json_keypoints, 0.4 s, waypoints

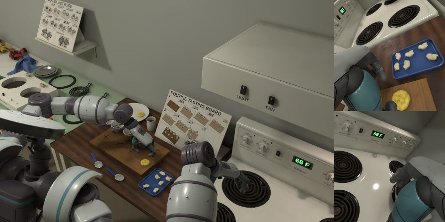R 341 -638 327, -1 0 -100, 63 -78 0, 119, tips 21 -14 152, 30 130 154, 6 130 155. L 615 -155 87, 1 0 -100, -2 100 0, 30, tips 24 -23 133, 25 -93 135, 9 -55 92. Camera -456 -780 1248, 74 34 -58, 41 -91 -1
{"right": {"points": [341.4, -638.0, 447.5, 297.0, -584.3, 327.5, 384.3, -692.5, 327.4], "thumb": [21.3, -13.6, 151.9], "index": [29.9, 129.6, 153.6], "middle": [5.8, 130.3, 154.5]}, "left": {"points": [613.9, -155.0, 207.4, 614.7, -129.9, 87.5, 615.6, -179.9, 87.4], "thumb": [23.9, -23.3, 133.2], "index": [24.6, -92.7, 135.3], "middle": [9.0, -54.8, 92.4]}}

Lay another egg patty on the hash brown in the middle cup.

{"right": {"points": [341.7, -638.3, 447.4, 297.3, -584.5, 327.5, 384.6, -692.7, 327.2], "thumb": [21.2, -13.5, 151.9]}, "left": {"points": [616.0, -157.1, 207.3, 630.1, -136.3, 87.3, 601.7, -177.4, 87.3], "thumb": [23.8, -23.3, 133.2], "index": [23.8, -92.6, 135.3], "middle": [9.0, -54.5, 91.8]}}
